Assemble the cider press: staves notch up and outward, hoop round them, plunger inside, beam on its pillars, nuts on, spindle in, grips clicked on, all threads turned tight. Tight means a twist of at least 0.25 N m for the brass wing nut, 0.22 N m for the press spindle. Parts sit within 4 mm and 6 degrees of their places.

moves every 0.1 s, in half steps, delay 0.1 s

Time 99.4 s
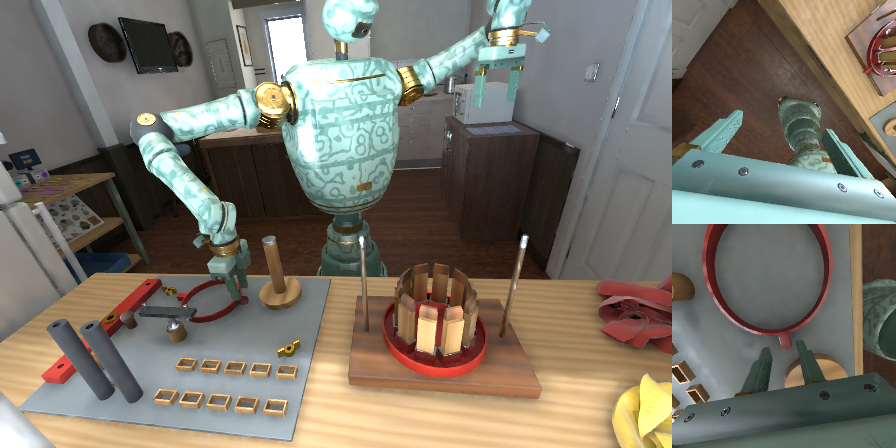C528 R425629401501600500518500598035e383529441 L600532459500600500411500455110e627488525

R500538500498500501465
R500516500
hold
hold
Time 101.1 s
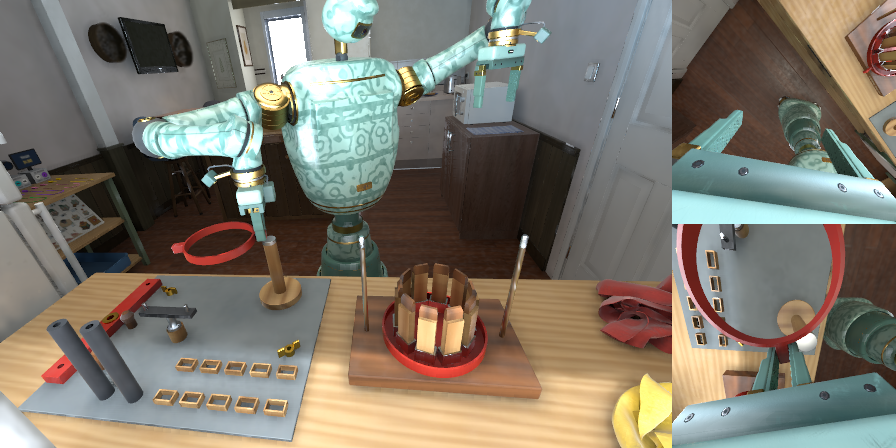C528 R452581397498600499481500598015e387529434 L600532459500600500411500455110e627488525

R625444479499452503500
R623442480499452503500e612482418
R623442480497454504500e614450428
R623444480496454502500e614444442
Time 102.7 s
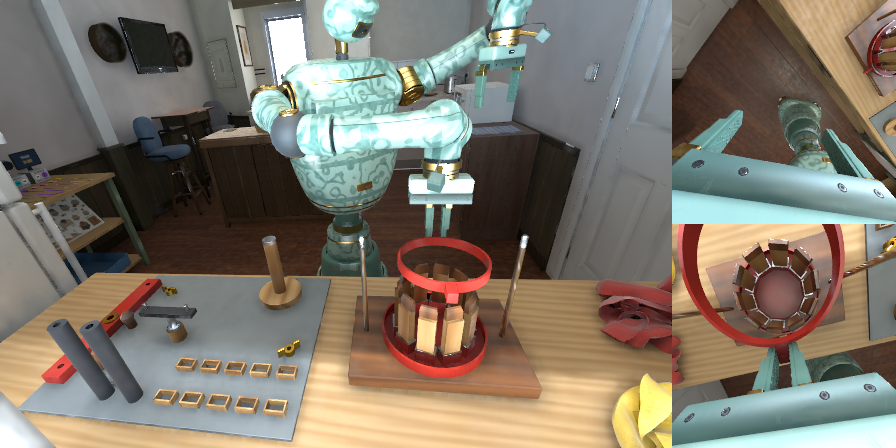C528 R542586381498600491401499516015e474531408 L600532459500600500411500455110e627488525

R497524499
hold
hold
hold
R498498501497500499500
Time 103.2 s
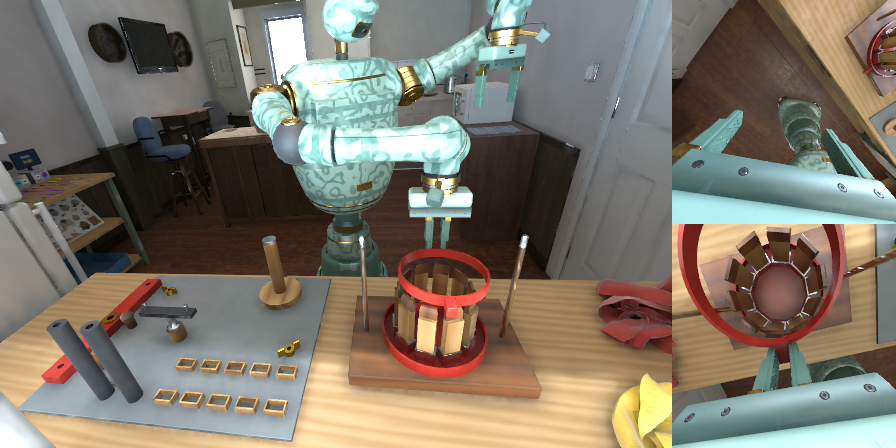C528 R542589381498600491401500516015e473533408 L600532459500600500411500455110e627488525

R499498503
R494502510502498499500
R492506518504496500500
R491516516504498500500
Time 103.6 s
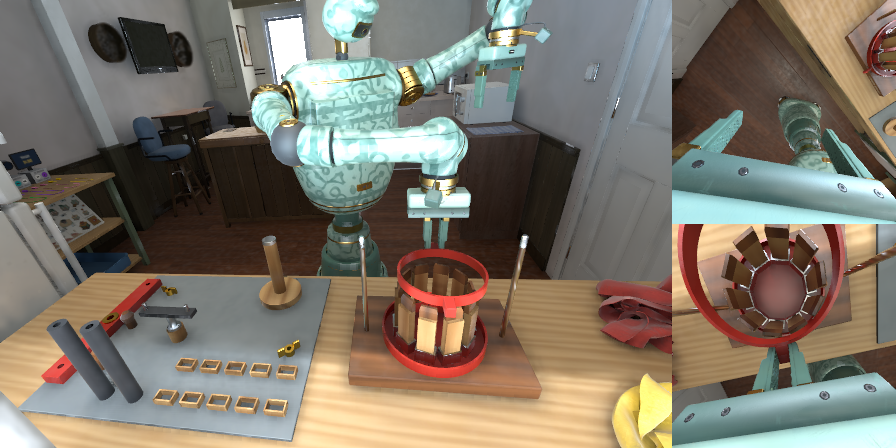C528 R541591383499600492401500515015e472534407 L600532459500600500411500455110e627488525

R495526512502498499500
R498532505
R499530503
R498526501
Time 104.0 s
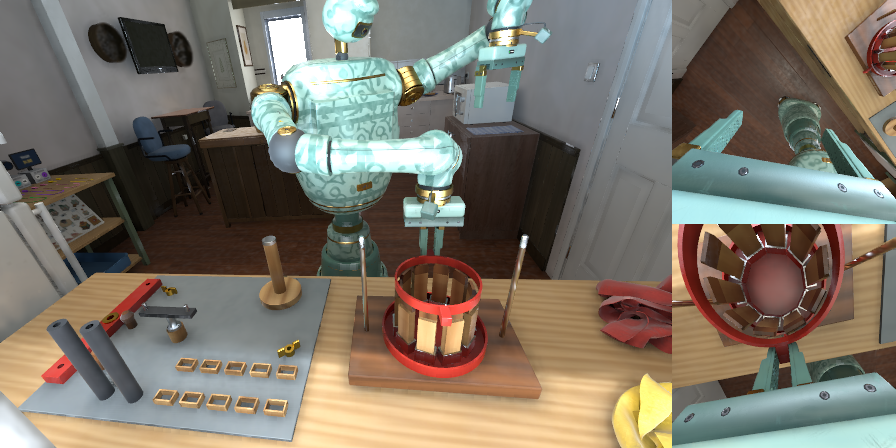C528 R540597384499600494401500514015e471538408 L600532459500600500411500455110e627488525

R500520500
R500510500
hold
hold
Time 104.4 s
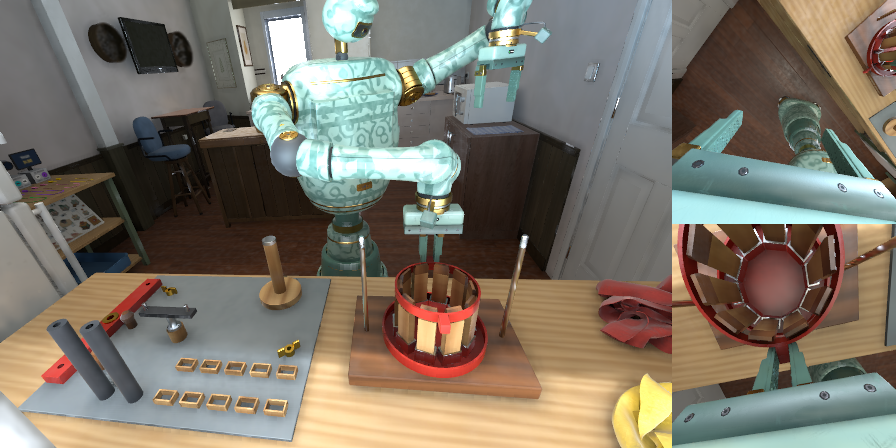C528 R540600384500600494401500514015e471540408 L600532459500600499411500455110e627488525

hold
R499502498502500499520
hold
hold
hold
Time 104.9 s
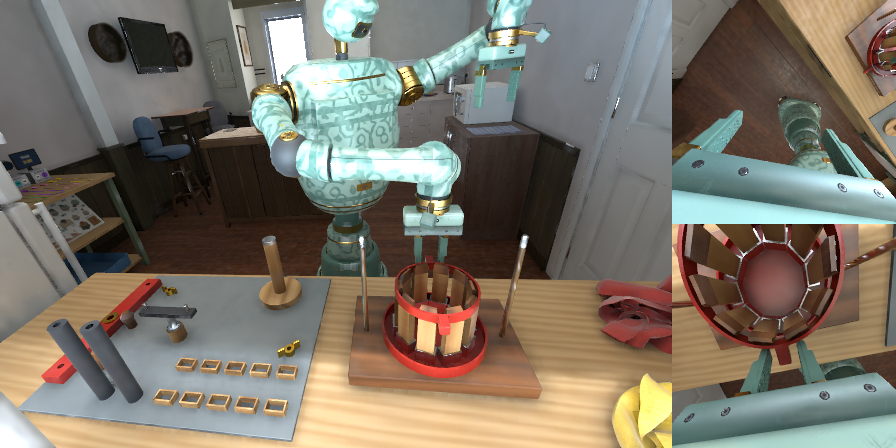C528 R540600384500600495401501514035e471540408 L600532459500600500411500455110e627488525

R499490503
R499474503
R492446502500498500520
R480418504501496502500
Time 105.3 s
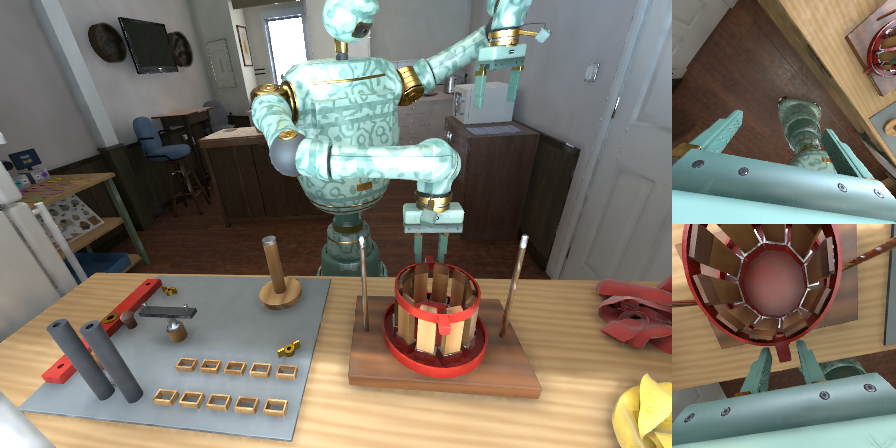C528 R540598384500600495401501514035e471539408 L600532459500600500411500455110e627488525

R454418511501490502500
R420442520500480500500e408476481
R391472526503474501500
R379492528504472500500
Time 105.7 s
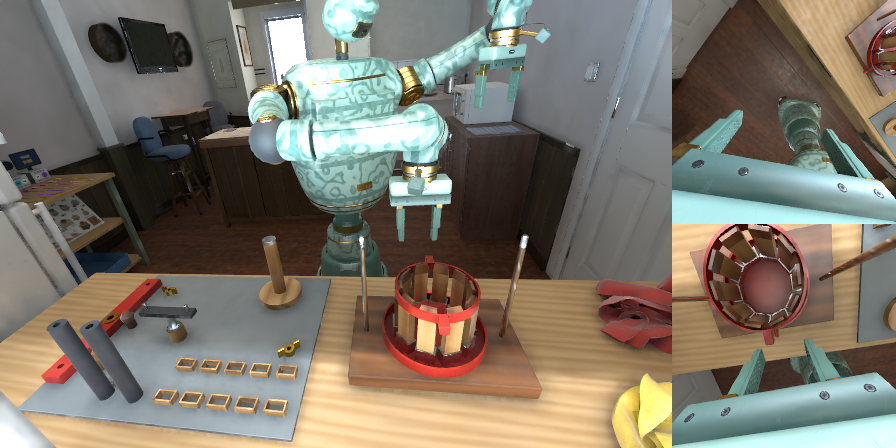C528 R531583386500600494400501506055e459530404 L600532459500600500411500455110e627488525

R376502532504470500500
R376506532504468503500
R376510532504470503500
R376512532504470503500
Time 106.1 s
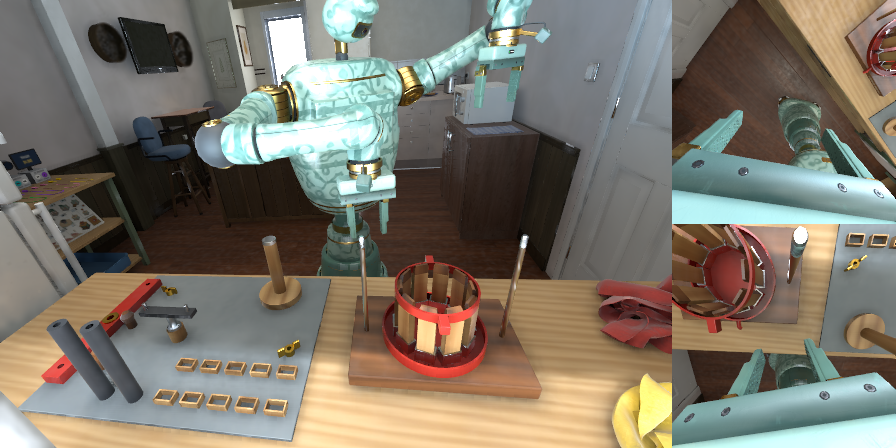C528 R502583393501600496402500482055e426530407 L600532459500600500411500455110e627488525

R375512533504470503500
R375510533504470503500
R376508532504470503500
R378506531504470503500
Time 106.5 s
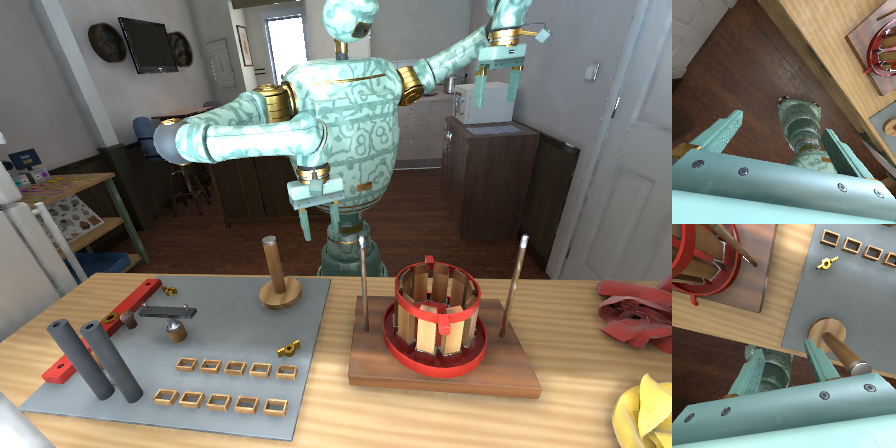C528 R480585399501600498407500464055e408528415 L600532459500600500411500455110e627488525

R388504528504472503500
R405502526504476503500
R429502520503482501500
R452504512503488501500
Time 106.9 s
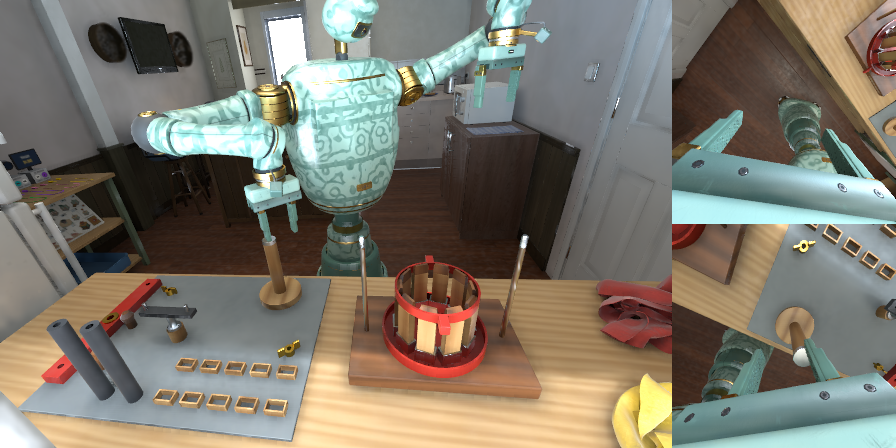C528 R454586405500600499417500444055e386524434 L600532459500600500411500455110e627488525

R476504506
hold
R498500501
hold
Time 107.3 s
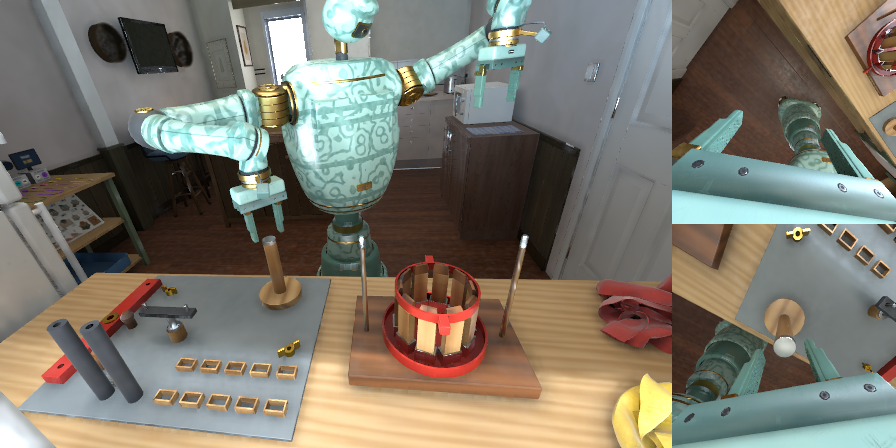C528 R450586406500600500419500441055e384524437 L600532459500600500411500455110e627488525

hold
hold
R499512503497498499500
R497528504497496499500
R497544504
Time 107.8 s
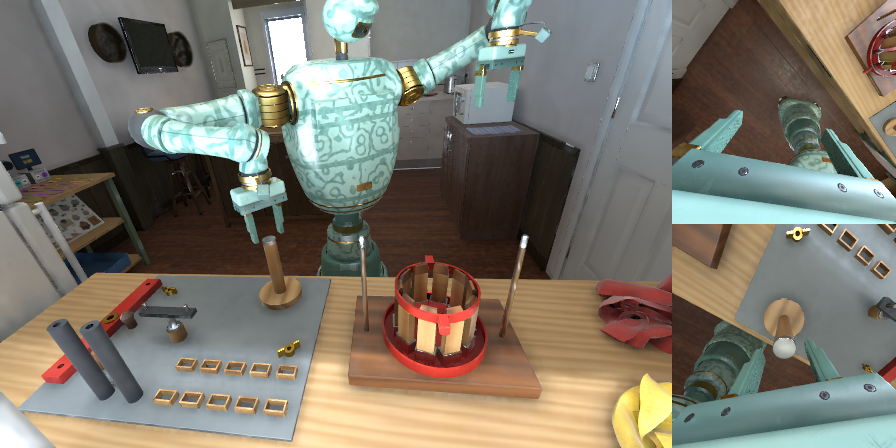C528 R450589406500600499420500440055e384524437 L600532459500600500411500455110e627488525

R499552503500498500500
R500544500
R500528500500500500460
R501512502500500500460
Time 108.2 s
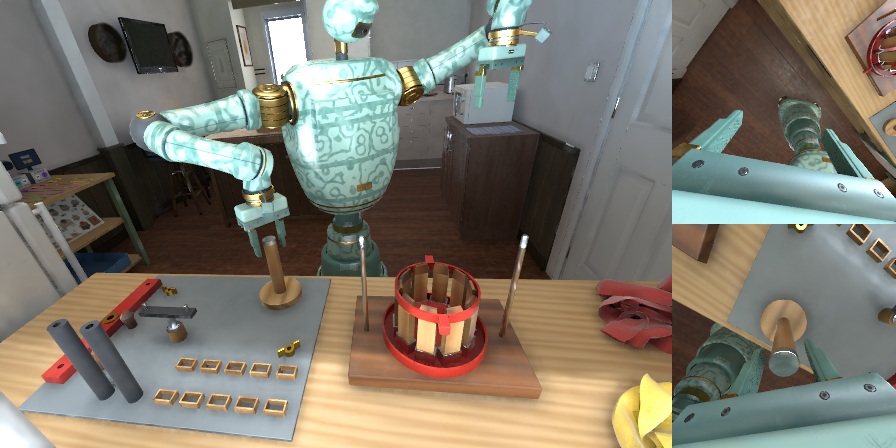C528 R449598406500600500420500439055e385526436 L600532459500600500411500455110e627488525

R499504503500500500460
R498500501500500500490
R500498500500500500490
R500480500500500500490
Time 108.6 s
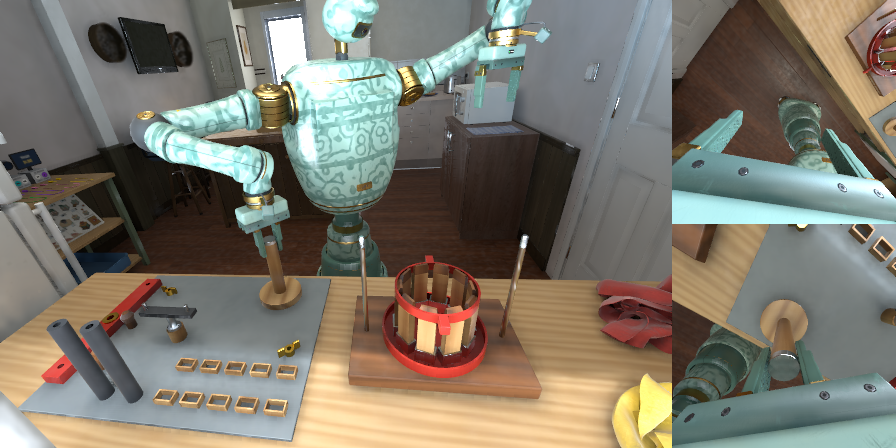C528 R449599406500600500420500439033e385526436 L600532459500600500411500455110e627488525

R505458502
R532436505500502500500
R563424507500506500500
R592422508500508500500
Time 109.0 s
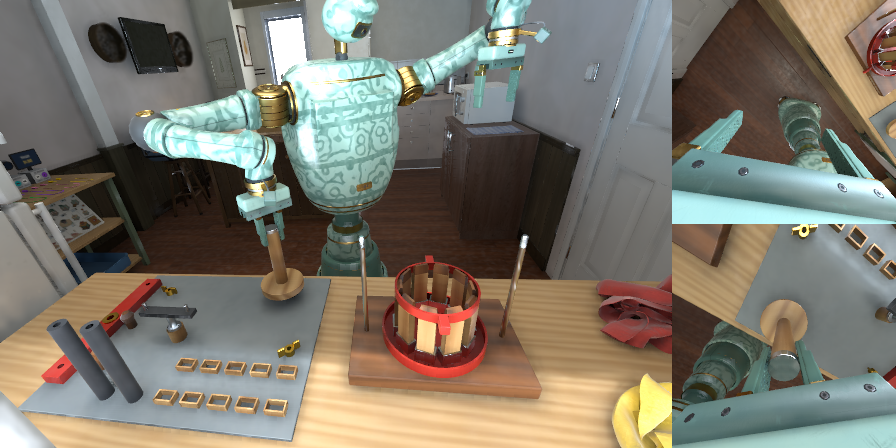C528 R454589407500600500420500440033e386525435 L600532459500600500411500455110e627488525

R608428511500510500500e577496418
R613430512500510500500e594488416
R613430512500510500500
R616430513499510498500
